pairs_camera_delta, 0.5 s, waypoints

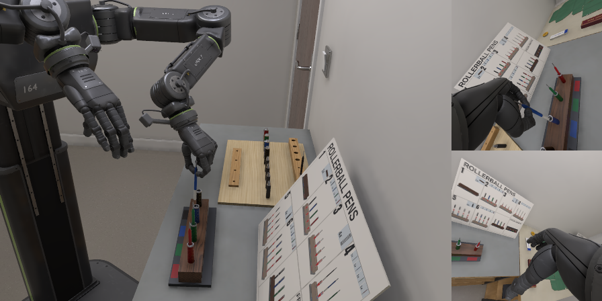R -193 -18 602, -2 88 47, 81 29 -51, 81, tips 13 -10 103, 18 89 104, 3 90 105, -11 90 102, -24 88 86. L -65 57 846, -2 89 46, -75 -32 57, 0, tips 14 -31 90, 16 -45 92, 5 -38 53, -9 -35 47, -18 -35 43. Base. Camera 616, 2 -89 -46

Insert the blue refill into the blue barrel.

R: position x=+0 y=+0 z=+0 | L: position x=+3 y=+13 z=+4 rotation rx=-0.5 ry=+0.2 rz=-0.4 grip=+1 thumb thumb_x=+1 thumb_y=-6 thumb_z=-3 index index_x=+1 index_y=+7 index_z=-4 middle middle_x=+0 middle_y=+0 middle_z=+0 ring ring_x=+0 ring_y=+0 ring_z=+0 little little_x=+0 little_y=+0 little_z=+0 | base forward=+0 left=+0 turn_left=+0.0
